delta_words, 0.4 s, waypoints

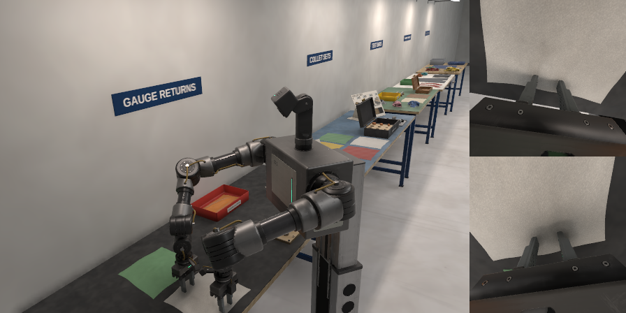R -245 971 1141, 0 100 0, -59 0 -81, 38. L -86 971 1027, 0 100 0, 59 0 81, 38. Base. Camera 985, -2 34 94, 100 5 0

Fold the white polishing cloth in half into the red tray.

R down 4 away 1 ccw 1 close 5 L left 1 down 4 near 1 close 4 B500500500
